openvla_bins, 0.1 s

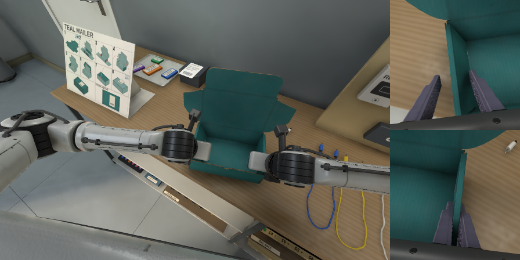R 226 112 585, 11 15 98, 98 18 -14, 9. L -6 70 599, 11 15 98, 98 17 -13, 56. Base. Head 10 52. Camera 553, 0 -62 -79

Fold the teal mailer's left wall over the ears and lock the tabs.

128 128 128 128 128 128 0 128 128 128 128 128 128 32 128 128 128 128 128
